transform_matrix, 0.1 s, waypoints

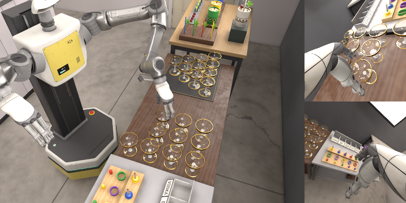R 496 -418 401, 0 0 -100, 100 0 0, 104, tips 9 -10 133, 25 112 135, 7 113 135, -11 113 131. L 668 107 134, -1 0 -100, -91 42 1, 102, tips 9 8 134, 26 -110 135, 7 -110 136, -11 -43 71. Base. Camera 1093 -597 1043, -40 57 -72, 82 57 0
right matrix: -0.001 1.000 0.000 0.496 1.000 0.001 0.001 -0.418 0.001 0.000 -1.000 0.401; gripper: 0.104; thumb: 0.009 -0.010 0.133; index: 0.025 0.112 0.135; middle: 0.007 0.113 0.135; ring: -0.011 0.113 0.131
left matrix: -0.416 -0.909 -0.008 0.668 -0.909 0.416 0.002 0.107 0.001 0.008 -1.000 0.134; gripper: 0.102; thumb: 0.009 0.008 0.134; index: 0.026 -0.110 0.135; middle: 0.007 -0.110 0.136; ring: -0.011 -0.043 0.071
base: 0.000 0.000 0.000

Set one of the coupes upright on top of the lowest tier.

right matrix: 0.000 1.000 0.000 0.495 1.000 0.000 -0.001 -0.416 -0.001 0.000 -1.000 0.402
left matrix: -0.423 -0.906 -0.003 0.672 -0.906 0.423 0.001 0.103 0.000 0.003 -1.000 0.131; index: 0.026 -0.109 0.135; middle: 0.007 -0.109 0.136; ring: -0.011 -0.043 0.070
